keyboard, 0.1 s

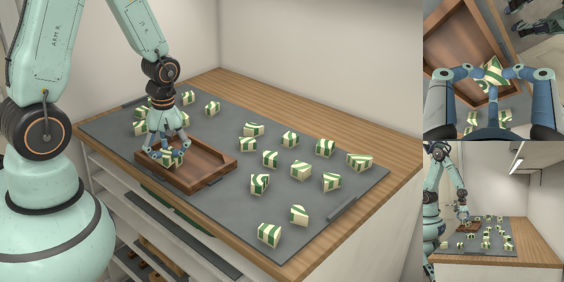R -140 644 991, -3 100 2, -96 -3 29, 32, tips 0 -25 133, 21 12 133, -21 11 133. Base. Camera 1592, -1 52 85, 100 3 0

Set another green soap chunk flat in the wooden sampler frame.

> f2 x15
